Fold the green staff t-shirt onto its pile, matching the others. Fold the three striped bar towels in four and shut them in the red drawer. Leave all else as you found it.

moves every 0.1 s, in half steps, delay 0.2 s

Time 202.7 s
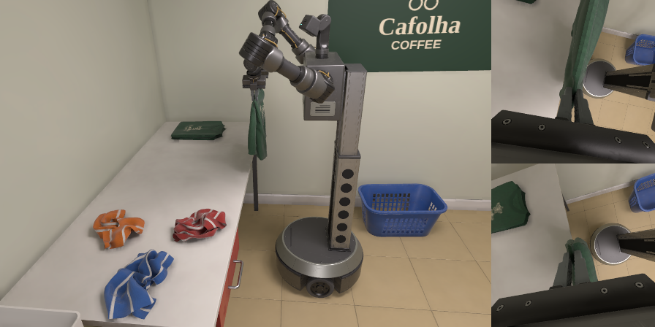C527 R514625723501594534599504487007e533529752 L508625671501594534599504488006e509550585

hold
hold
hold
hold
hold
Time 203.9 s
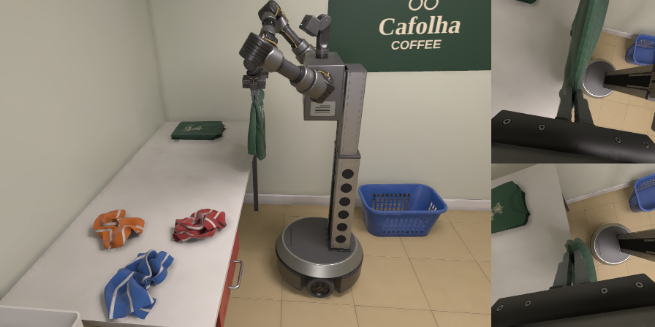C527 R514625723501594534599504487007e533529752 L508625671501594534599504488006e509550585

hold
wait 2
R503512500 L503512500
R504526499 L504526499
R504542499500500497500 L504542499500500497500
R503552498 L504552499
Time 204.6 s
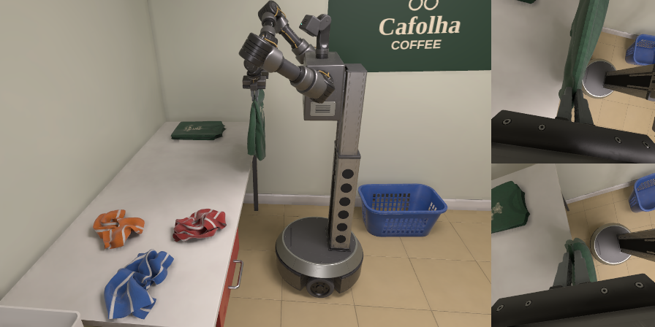C527 R515627723501594534599504487007e532531752 L508627671501594534599504488006e508551585

R504562499 L504564499500500497500
R504566499499500498500 L504568499
R506570498498500497500 L504568499500500497500e473542514
R506570498 L504568499
R504568499500500497500e467546482 L503568498500500497500
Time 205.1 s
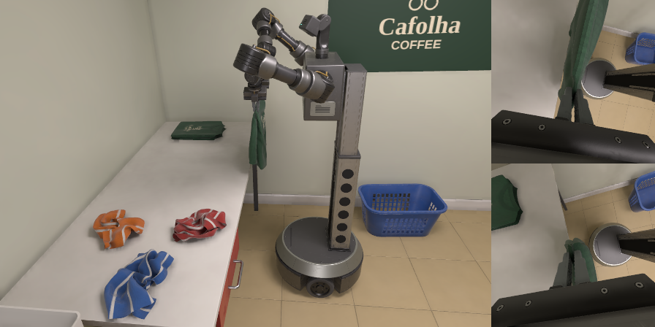C527 R516643723503594534599501487007e522541750 L509643671503594534599502487006e501561587

R502568499e469546480 L502568499
R500570500e468550483 L500570500499500498500
R500570500e466554487 L500570500
R498570501e470556485 L500572500
R498570501e471558484 L498570501
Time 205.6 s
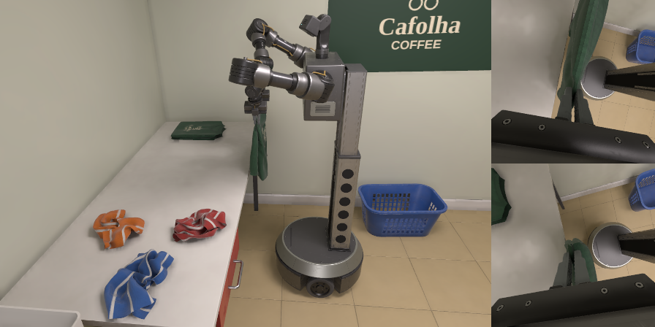C527 R516660723504594534599500487007e514554746 L510660670505594534599500487006e494574590

R497570500e474558484 L497570500
R497568500e476556487 L494568499
R496568501e479556488 L494568499
R492564503e480558492 L493564500
R484562502e476572507 L484562502
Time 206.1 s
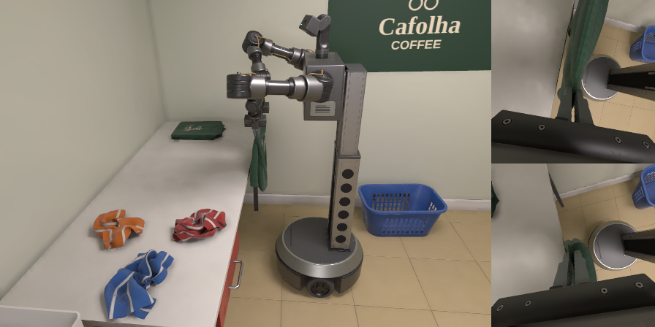C527 R515678723504594534599500487007e507568742 L509678670505594534599500487006e490589592

R473562504e478574513 L473560504
R462562505e484564509 L462560505
R455558505e490550503 L453556506
R452550505e492546503 L450550506
R450544506e493552510 L450544506
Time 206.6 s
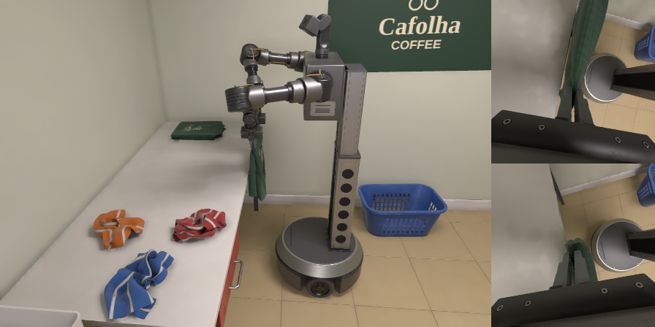C527 R508694724505594534599500487007e503585743 L501693672505594533599500487006e489602593

R447538508e494548512 L449540507
R443534509e497536502 L441534507
R438532510 L440530509
R437528508 L437528508
R433524506e498536497 L433524509
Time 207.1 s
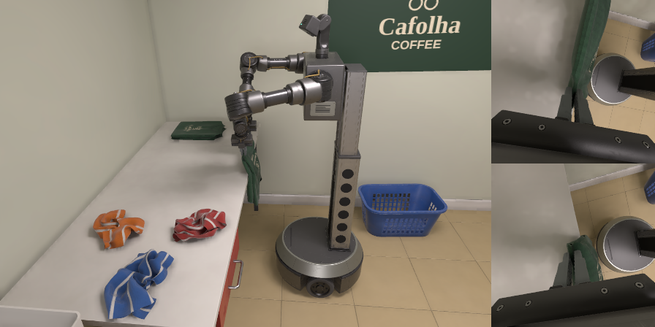C527 R494704726505594534599500487007e502595744 L487704673505594533599499487006e489608596

R434522508e500542497 L433522509501500502500
R433520509500500503500e500534490 L431520510501500504500
R431518510499500506500e500532486 L433518509
R431516510500500507500e504534488 L431516507500498507500
R431512510501500509500e504532482 L430510508501498509500
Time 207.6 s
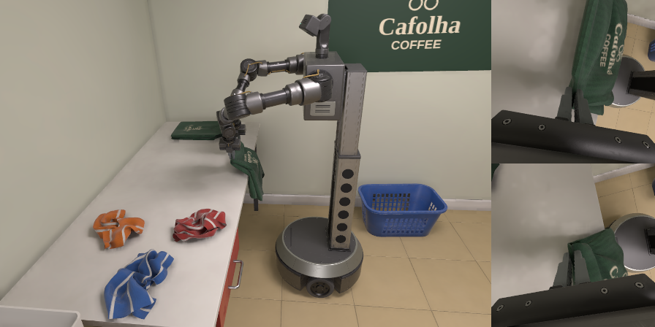C527 R476710728503594534599501487007e502604742 L469710676504594534599501487006e487612602

R439512507e507536478 L437512508
R445508505500498507500e505532479 L444508508502500506500
R457506506e504524482 L456506504502500506500
R469502505501500504500e504514482 L471502504
R484502502501500504500e500510490 L487502502500500503500
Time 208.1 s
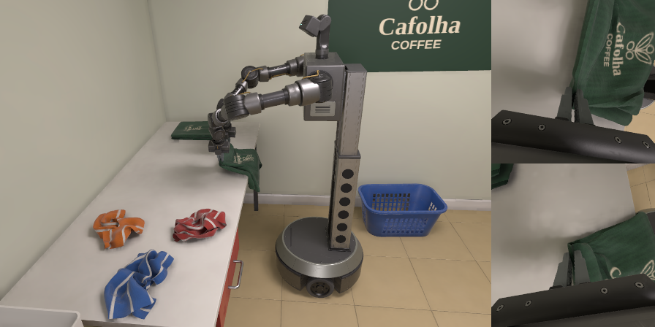C527 R463712730499594534599505487007e503612737 L456712677499594535599506487006e486613609

L494498502
hold
hold
hold
hold
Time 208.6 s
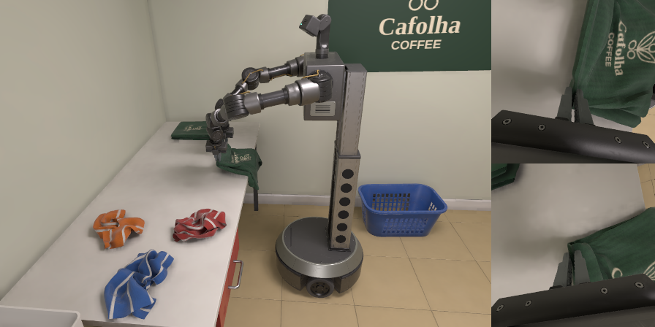C527 R461712730498594534599507487007e503613736 L454712678498594535599507487006e486614610

hold
hold
hold
hold
hold
